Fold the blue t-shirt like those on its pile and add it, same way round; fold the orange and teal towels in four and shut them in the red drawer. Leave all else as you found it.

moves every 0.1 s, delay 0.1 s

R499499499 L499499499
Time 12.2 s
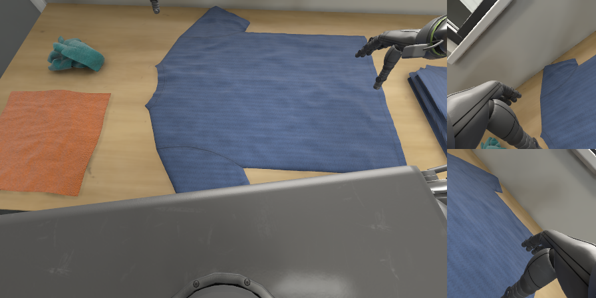C568 R585583340500600500489500599081t513490603i518589604m503590605r489590602l476588586e607495260 L463556365500600500512500401081t513510603i518411604m503410605r489410602l476412586e406505294 E493568

E491497
E467491
E434482
E400473
E377467
E368464
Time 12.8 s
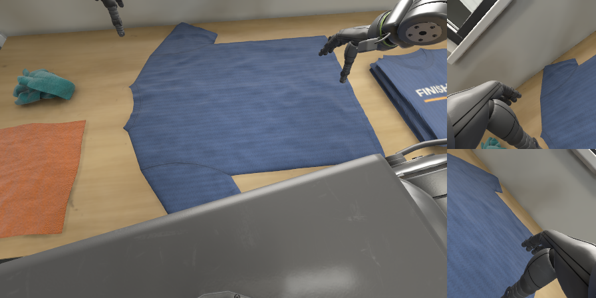C564 R561584355500600500467500595081t513490603i518589604m503590605r489590602l476588586e600495282 L437557353500600500533500406081t513510603i518411604m503410605r489410602l476412586e397506271 E481565

E375466
E397472
E431481
hold
hold
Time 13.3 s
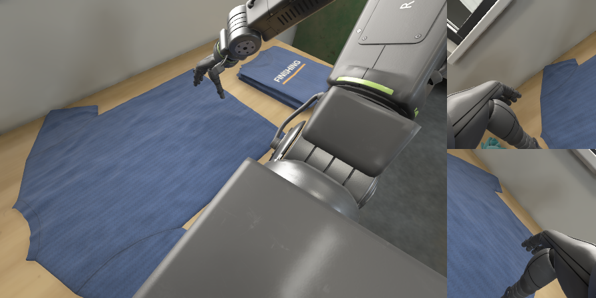C555 R483586368500600500419500559081t513490603i518589604m503590605r489590602l476588586e557497330 L382559295500600500581500441081t513510603i518411604m503410605r489410602l476412586e396508205 E446555

hold
hold
hold
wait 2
E508500
E526498
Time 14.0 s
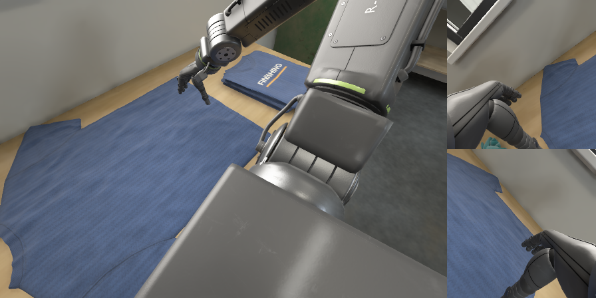C554 R476586366500600500416500555081t513490603i518589604m503590605r489590602l476588586e552497332 L379559289500600500584500445081t513510603i518411604m503410605r489410602l476412586e398508200 E443554

E552496
E582494
E609492
E634490
E652488
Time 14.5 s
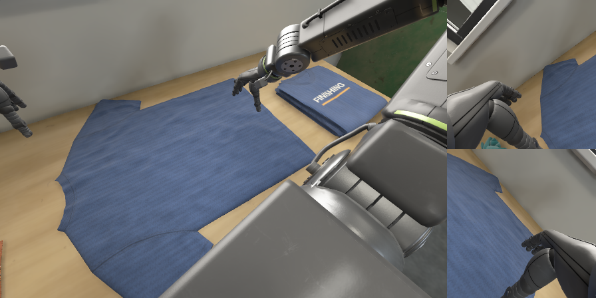C552 R524587365500600500441500581081t513490603i518589604m503590605r489590602l476588586e583498306 L406560327500600500559500419081t513510603i518411604m503410605r489410602l476412586e392509237 E464553

E665487
E671486
E671486
E664487
E650488
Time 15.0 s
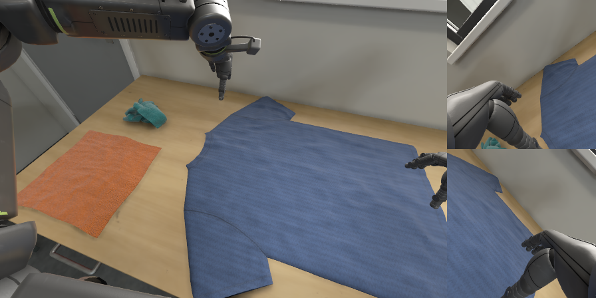C548 R614588295500600500525500597081t513490603i518589604m503590605r489590602l476588586e607499213 L510561362500600500475500403081t513510603i518411604m503410605r489410602l476412586e431510316 E514549

E630490
E604492
E575494
E544496
hold
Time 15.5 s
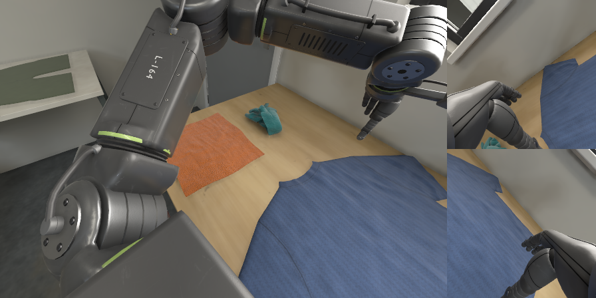C546 R628589216500600500576500565081t513490603i518589604m503590605r489590602l476588586e575500153 L581561331500600500424500435081t513510603i518411604m503410605r489410602l476412586e490511338 E549546

hold
hold
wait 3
E502499
E519486
E548464
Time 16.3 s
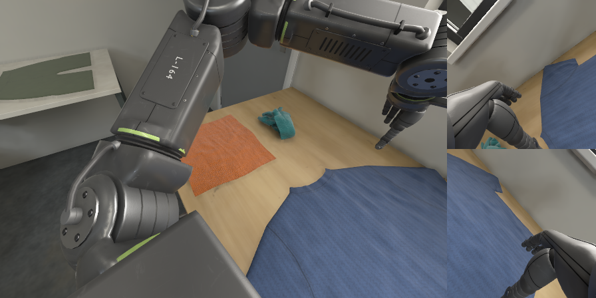C545 R627589210500600500579500561081t513490603i518589604m503590605r489590602l476588586e571500149 L586562326500600500421500439081t513510603i518411604m503410605r489410602l476412586e495511338 E552546

E581439
E604422
E608419
E591432
E559456
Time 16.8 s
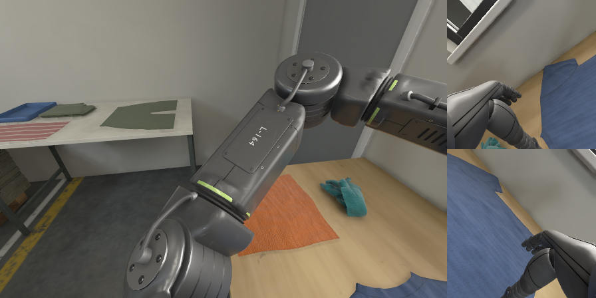C528 R609594157500600500596500526081t513490603i518589604m503590605r489590602l476588586e533506123 L615567281500600500404500473081t513510603i518411604m503410605r489410602l476412586e536516327 E574529

hold
hold
hold
hold
hold
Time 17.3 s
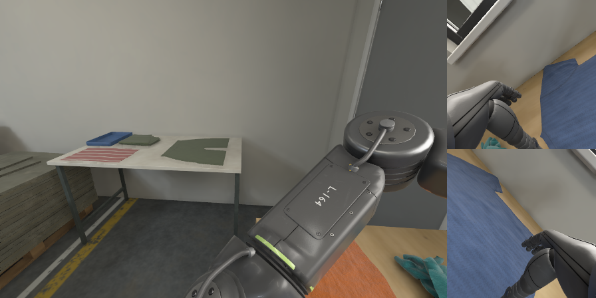C519 R592598135500600500600500506081t513490603i518589604m503590605r489590602l476588586e511509117 L623571255500600500400500494081t513510603i518411604m503410605r489410602l476412586e555520315 E586520

hold
E499500
E491500
E475500
E454500
E431500
E408500
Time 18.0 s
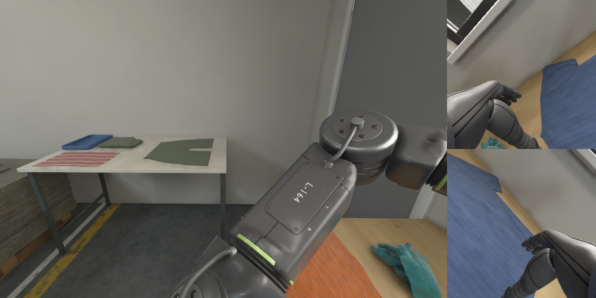C519 R602598147500600500598500518081t513490603i518589604m503590605r489590602l476588586e524509119 L619571269500600500402500482081t513510603i518411604m503410605r489410602l476412586e544520321 E579520

E387500
E367500
E350500
E336500
E325500
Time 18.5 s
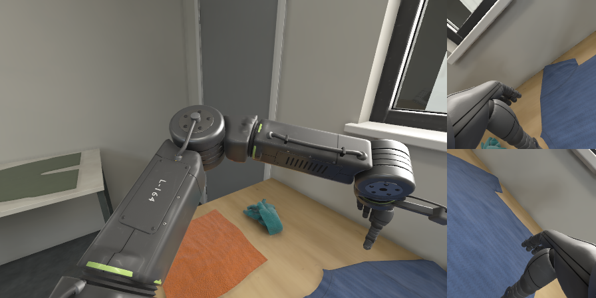C520 R629598227500600500567500574081t513490603i518589604m503590605r489590602l476588586e584509158 L568571335500600500433500426081t513510603i518411604m503410605r489410602l476412586e477520331 E542520

E318500
E313500
E312500
E314500
E321500
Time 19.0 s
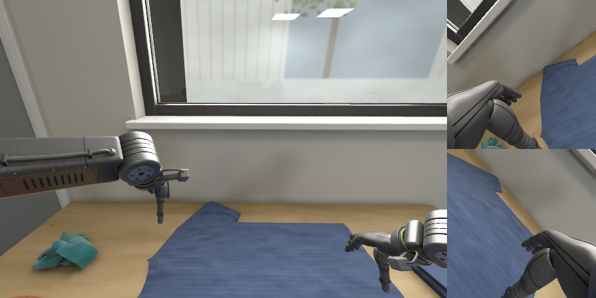C520 R571598338500600500476500597081t513490603i518589604m503590605r489590602l476588586e603509261 L447571347500600500524500403081t513510603i518411604m503410605r489410602l476412586e400520269 E485520

E330500
E343500
E358500
E376500
E396500
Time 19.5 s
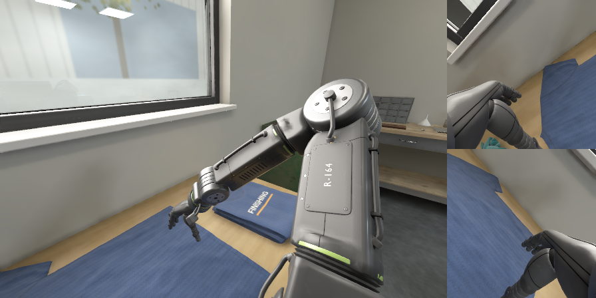C520 R461598355500600500411500545081t513490603i518589604m503590605r489590602l476588586e540509331 L374571267500600500590500456081t513510603i518411604m503410605r489410602l476412586e403520181 E436520

E418500
E442500
hold
hold
hold
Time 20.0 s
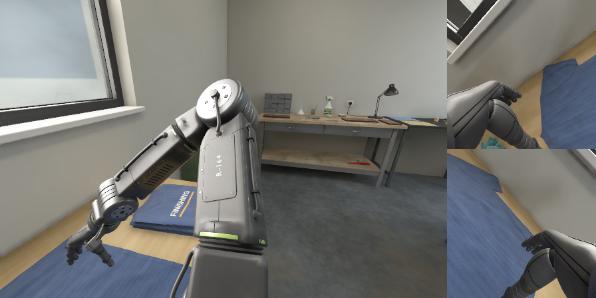C520 R417598334500600500400500509081t513490603i518589604m503590605r489590602l476588586e500509339 L368571220500600500600500491081t513510603i518411604m503410605r489410602l476412586e426520150 E415520

hold
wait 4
R501496499e499497501 L501496499e499497500
R501490499e499491501 L501490499e499491500
R501482499e499483501 L501482499e499483500
R501474499e499476500 L501475499e500476500
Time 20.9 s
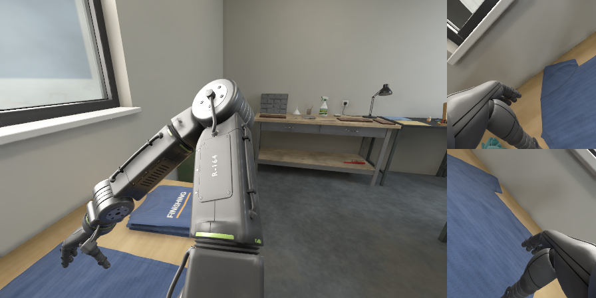C520 R416598333500600500400500508081t513490603i518589604m503590605r489590602l476588586e499510339 L368571219500600500600500492081t513510603i518411604m503410605r489410602l476412586e427520149 E414520

R501467499e500469497 L502468499e500472501
R501465499e500467496 L501466499e501471501
R501467499e499468497 L501467499e500472501
R501469499e499471499 L501470499e500472500
R501471499e499472500 L501471499e500472500
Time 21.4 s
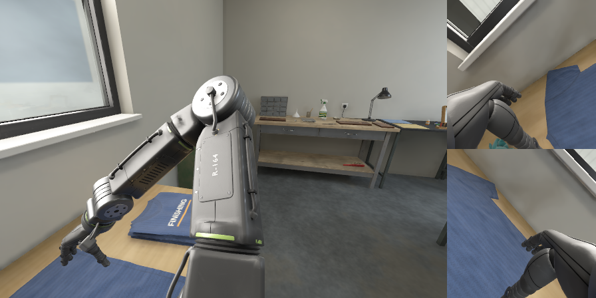C520 R416596333500600500400500508081t513490603i518589604m503590605r489590602l476588586e499509338 L368569219500600500600500492081t513510603i518411604m503410605r489410602l476412586e427520149 E414520

R501471500e499472500 L501472499e500472500
R501471499e499472500 L501472499e500473500
R501472499e499473501 L501472499e499473500
R501471499e499473501 L501472498e499473500
R501472499e499473501 L501472498e499472500
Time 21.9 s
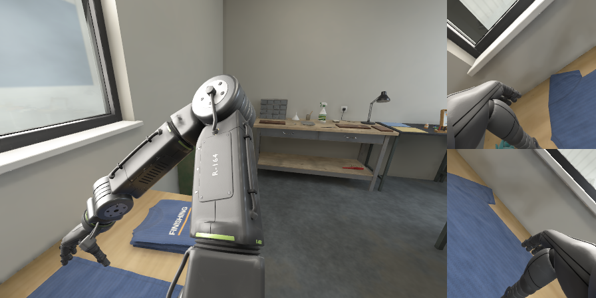C520 R416596333500600500400500508081t513490603i518589604m503590605r489590602l476588586e499508338 L368569219500600500600500492081t513510603i518411604m503410605r489410602l476412586e427520149 E414520

R501471499e499472500 L501471499e500472500
R501471499e499473500 L501471499e500473501
R501474499e498476502 L501475499e499474500
R501481499e498482506 L501481499e498478500
R501489499 Le498486500
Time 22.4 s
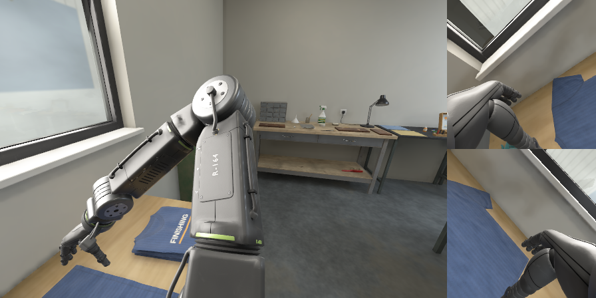C520 R416596333500600500400500508081t513490603i518589604m503590605r489590602l476588586e499509338 L368569219500600500600500492081t513510603i518411604m503410605r489410602l476412586e427520149 E414520

hold
hold
hold
hold
B497498499
B489493495
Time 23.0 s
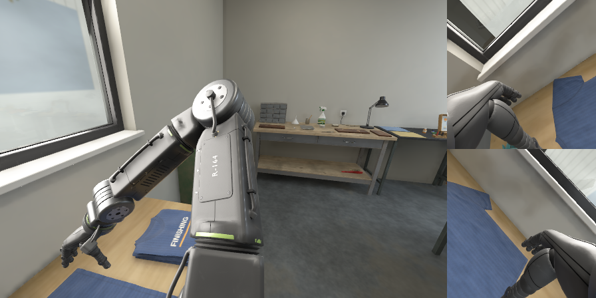C520 R416598333500600500400500508081t513490603i518589604m503590605r489590602l476588586e499509339 L368571219500600500600500492081t513510603i518411604m503410605r489410602l476412586e426520149 E414520

B478487491
B467481486
B458475482
B450471479
B446468478
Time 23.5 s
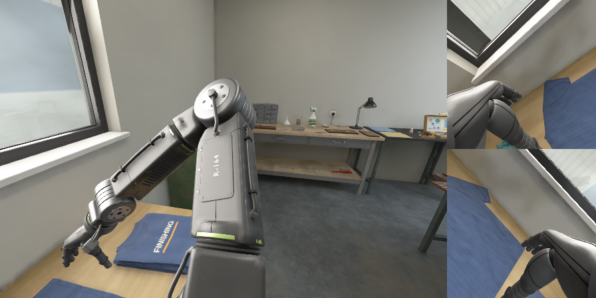C519 R417598333500600500400500509081t513490603i518589604m503590605r489590602l476588586e501509340 L369571219500600500600500492081t513510603i518411604m503410605r489410602l476412586e428519150 E414520

B444467477
B444468477
L500500498 B447470477
B452472479
B460476483
